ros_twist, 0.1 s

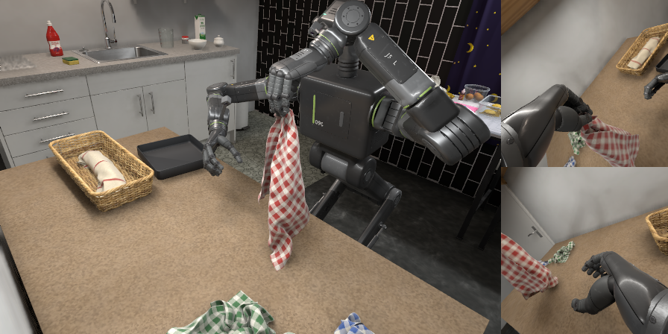R 478 -81 127, -3 91 -42, 100 3 0, 61, tips 14 9 125, 21 85 126, 4 85 126, -12 85 122, -27 87 110. L 499 119 363, 16 -7 -98, -90 39 -18, 0, tips 17 -43 125, 24 -54 127, 3 -48 126, -13 -47 121, -28 -49 109. Base. Camera 1006 583 603, -59 -64 -50, -75 66 4

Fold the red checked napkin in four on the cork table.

right_twist: {linear: {x: 0.005, y: 0.043, z: 0.016}, angular: {x: 0.06, y: 0.04, z: 0.09}}
right_gripper: {position: 0.053}
right_thumb: {thumb_x: 0.005, thumb_y: 0.040, thumb_z: 0.000}
right_index: {index_x: 0.000, index_y: -0.039, index_z: 0.000}
right_middle: {middle_x: 0.000, middle_y: -0.044, middle_z: 0.000}
right_ring: {ring_x: 0.000, ring_y: -0.040, ring_z: 0.000}
right_little: {little_x: 0.001, little_y: -0.036, little_z: 0.000}
left_twist: {linear: {x: 0.000, y: 0.000, z: 0.000}, angular: {x: 0.00, y: 0.00, z: 0.00}}
left_gripper: {position: 0.000}
left_thumb: {thumb_x: 0.000, thumb_y: 0.000, thumb_z: 0.000}
left_index: {index_x: 0.000, index_y: 0.000, index_z: 0.000}
left_middle: {middle_x: 0.000, middle_y: 0.000, middle_z: 0.000}
left_ring: {ring_x: 0.000, ring_y: 0.000, ring_z: 0.000}
left_little: {little_x: 0.000, little_y: 0.000, little_z: 0.000}
cmd_vel: {linear: {x: 0.000, y: 0.000}, angular: {z: 0.00}}
